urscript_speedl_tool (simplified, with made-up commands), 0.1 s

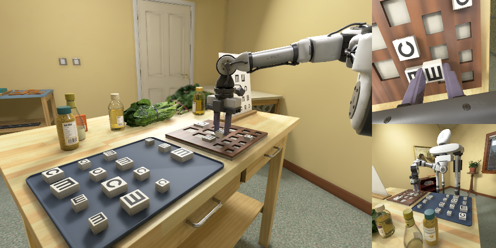R 130 227 683, -1 100 1, 76 1 -65, 30. Base. Camera 288, 0 29 96, 100 -1 0

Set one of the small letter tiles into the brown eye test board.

speedl(in_tool([0.036, 0.023, 0.015, 0.00, 0.00, 0.00]), a=5)
rq_move(255)
set_base([0.000, 0.000, 0.00])
